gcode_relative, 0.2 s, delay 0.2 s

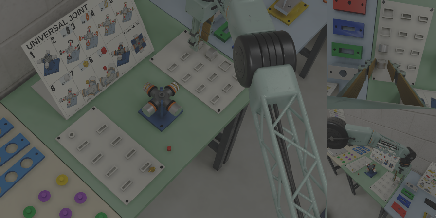R 896 -661 50, 0 0 -100, 0 100 0, 50. Base. Camera 293 255 1359, 33 -40 -86, -74 -68 3

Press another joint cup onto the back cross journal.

G91 G1 X-0.1 Y0.3 Z-0.8
